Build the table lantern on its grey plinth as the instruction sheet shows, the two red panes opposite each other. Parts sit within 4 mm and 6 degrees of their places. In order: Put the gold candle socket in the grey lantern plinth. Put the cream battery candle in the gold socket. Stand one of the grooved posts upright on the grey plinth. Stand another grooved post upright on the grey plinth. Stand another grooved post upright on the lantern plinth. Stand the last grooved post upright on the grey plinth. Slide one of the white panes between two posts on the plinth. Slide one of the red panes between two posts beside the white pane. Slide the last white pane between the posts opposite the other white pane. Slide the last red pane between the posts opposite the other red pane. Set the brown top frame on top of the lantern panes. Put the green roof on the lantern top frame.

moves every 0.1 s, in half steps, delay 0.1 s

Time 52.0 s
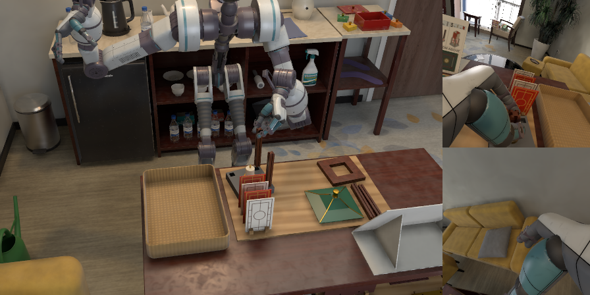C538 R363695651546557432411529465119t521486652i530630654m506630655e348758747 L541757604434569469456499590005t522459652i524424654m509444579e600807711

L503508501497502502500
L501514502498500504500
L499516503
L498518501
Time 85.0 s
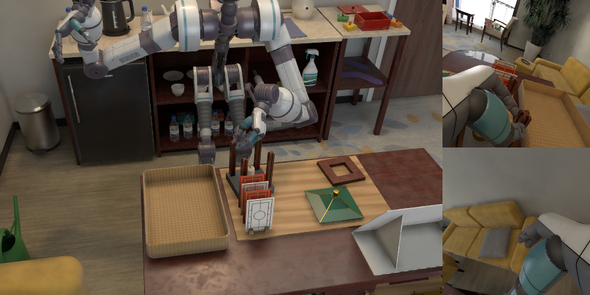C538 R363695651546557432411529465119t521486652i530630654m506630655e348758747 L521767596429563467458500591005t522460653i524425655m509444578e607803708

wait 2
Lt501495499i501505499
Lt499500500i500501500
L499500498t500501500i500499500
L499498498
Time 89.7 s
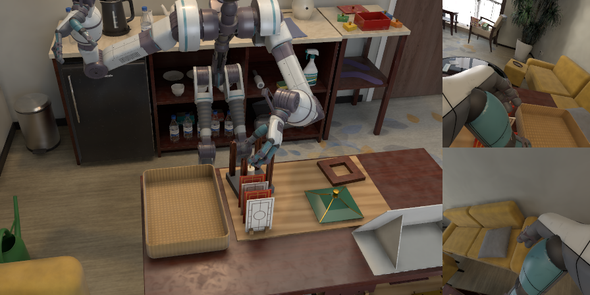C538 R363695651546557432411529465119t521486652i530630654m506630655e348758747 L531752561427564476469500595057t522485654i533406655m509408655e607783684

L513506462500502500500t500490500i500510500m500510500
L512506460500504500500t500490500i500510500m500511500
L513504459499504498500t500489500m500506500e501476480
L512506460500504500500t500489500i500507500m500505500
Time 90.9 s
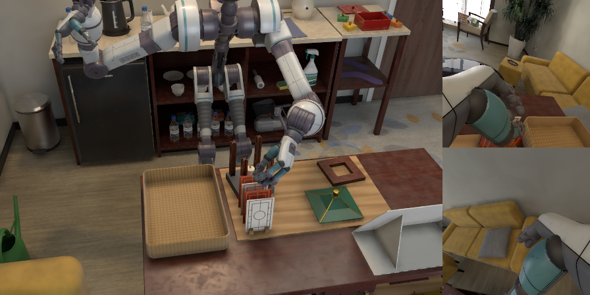C538 R363695651546557432411529465119t521486652i530630654m506630655e348758747 L539757537426565483477499597008t522456652i533428654m509427654e603771673

L509514464499504498500
L510514469
L510514472500502500500t500501500
L507514475
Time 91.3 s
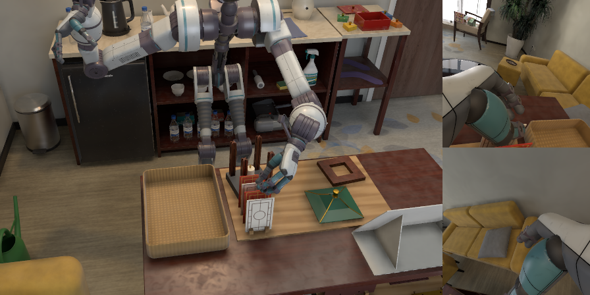C538 R363695651546557432411529465119t521486652i530630654m506630655e348758747 L541760531426565485479500598013t521458653i533425654m509425654e601767669

L505514479500502500500
L506518484
L505518487
L503516491
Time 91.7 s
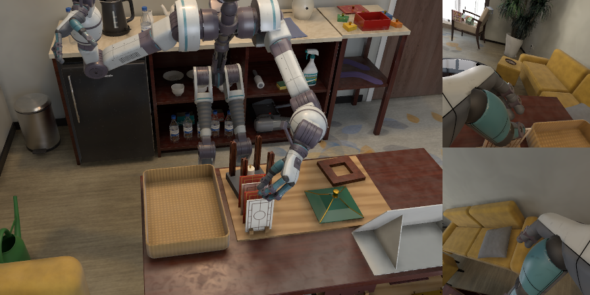C538 R363695651546557432411529465119t521486652i530630654m506630655e348758747 L542763527425565486481499598014t521459653i533425654m509425654e598765667

L501514494
L499512498
L500510500
L500504500500502500500
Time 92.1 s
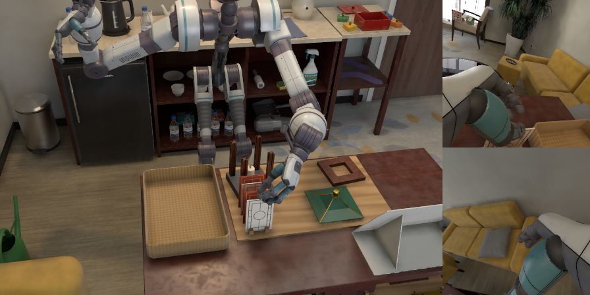C538 R363695651546557432411529465119t521486652i530630654m506630655e348758747 L542766526425565486481499598014t521459653i533425654m509425654e597765667

hold
hold
hold
L499522503
L499544503500502500500
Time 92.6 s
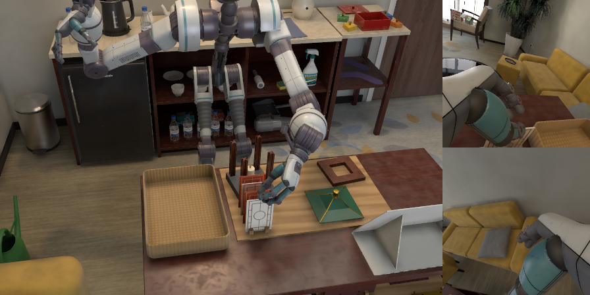C538 R363695651546557432411529465119t521486652i530630654m506630655e348758747 L542766526425565486481500598014t521459653i533425654m509425654e597765667

L501556502
L502542499
L500524500
hold
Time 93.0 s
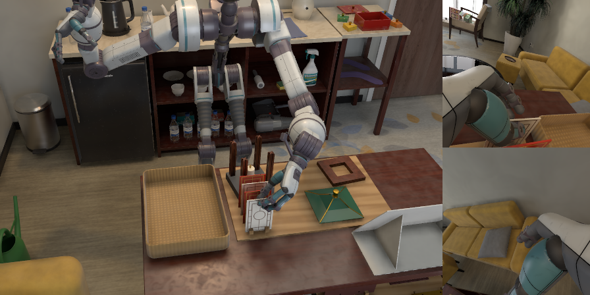C538 R363695651546557432411529465119t521486652i530630654m506630655e348758747 L542775526425565487482500598014t521459653i533425654m509425654e596769668

hold
Lt500498500i500501500m500501500
Lt500495500i500504500m500504500
hold
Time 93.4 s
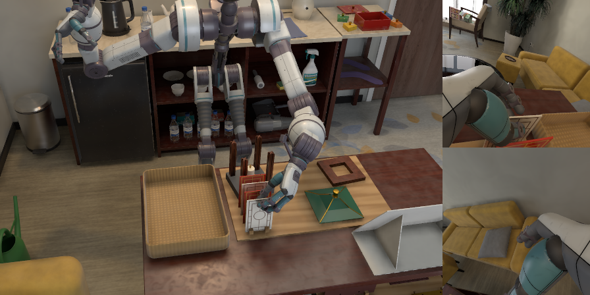C538 R363695651546557432411529465119t521486652i530630654m506630655e348758747 L542776526425565487482500598014t521459653i533425654m509425654e596769669

Lt500495500i500504500m500504500
Lt500496500i500504500m500504500
Lt500496500i500504500m500504500
Lt500496500i500505500m500504500
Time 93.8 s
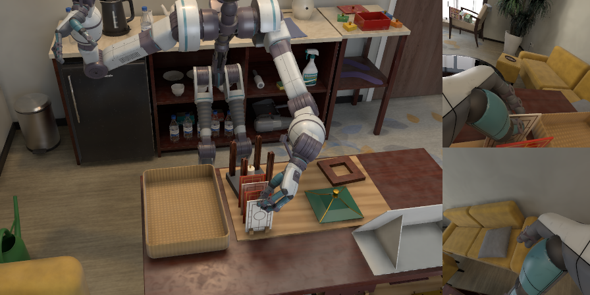C538 R363695651546557432411529465119t521486652i530630654m506630655e348758747 L542776526425565487482500598003t521453653i534430654m509430654e596769669

L500502500t500499500i500501500m501500500
Lt501490496i499504498m500504498
Lt502480492i498508496m499508495
L500498500t503474489i497511495m499511494
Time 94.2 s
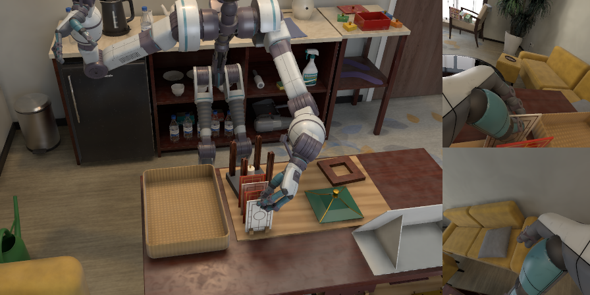C538 R363695651546557432411529465119t521486652i530630654m506630655e348758747 L542776526425565487482500598000t521452654i534432655m509431655e596769669

L500480500t503476490
L500460500i498511496m499511495e512480492
L500448500e512476489
L500452500
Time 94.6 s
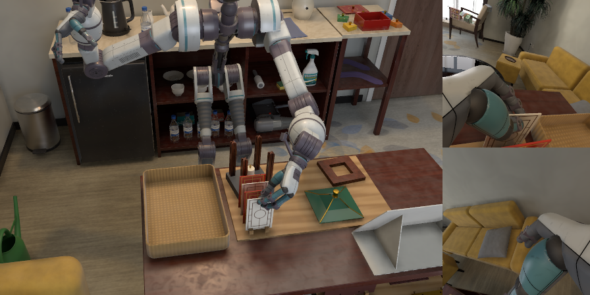C538 R363695651546557432411529465119t521486652i530630654m506630655e348758747 L542773526425565487482499598000t521450653i533432654m509432654e597768668

L500470500
hold
L500500500
hold
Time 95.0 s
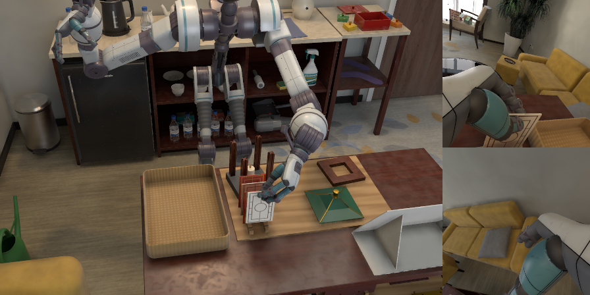C538 R363695651546557432411529465119t521486652i530630654m506630655e348758747 L542766526425565487482500598000t521450653i533432654m509432654e598765667

hold
L500478500
L500456500500498500500
L501430502
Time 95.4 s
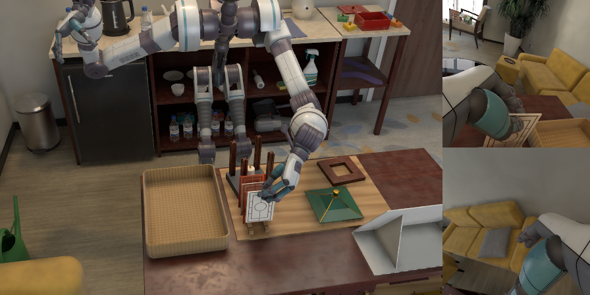C538 R363695651546557432411529465119t521486652i530630654m506630655e348758747 L542764526425565487482499598000t521450653i533432654m509432654e598765667

L501418504500496500500
L499400513498494501500
L499392523498494501500
L496390539498494501500
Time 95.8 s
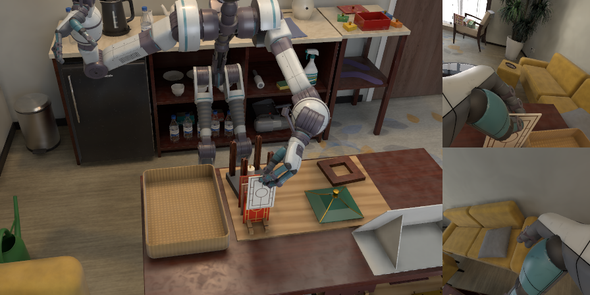C538 R363695651546557432411529465119t521486652i530630654m506630655e348758747 L542747527425565484479500598000t521450653i533432654m509432654e599760664

L494394555499492503500e531486506
L491408574498492504500e537500515
L491422589498492504500
L487440601499492503500
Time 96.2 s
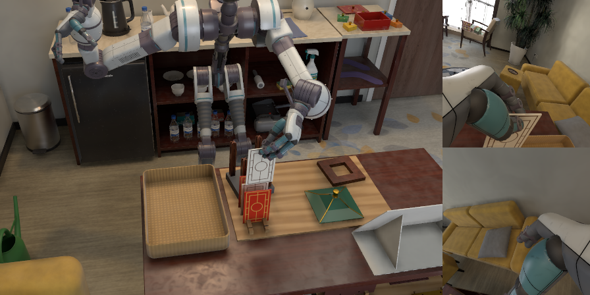C538 R363695651546557432411529465119t521486652i530630654m506630655e348758747 L541726539426563479473501596000t521450653i533432654m509432654e605757665

L486454610499492503500
L485470615499494503500
L485480620499494503500
L485486620499494503500e532534539
